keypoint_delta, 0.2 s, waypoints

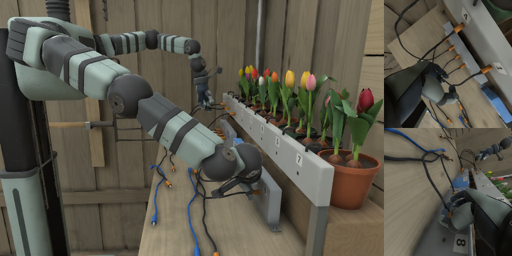R 153 352 633, 39 90 19, -12 -15 98, 0, tips 18 31 88, 18 46 90, 6 37 57, -8 34 51. L 83 214 1118, 34 65 -68, 13 -75 -65, 12, tips 14 -22 90, 14 -57 91, 6 -37 63, -8 -34 55. Base. Camera 1198, 0 26 97, 100 1 0

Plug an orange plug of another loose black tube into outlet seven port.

R501500502506499485503495513t496490503i497513502m500501505r500500505 L501501501502496496501503501t500500500i500499500m500500500r500500500 B500500500
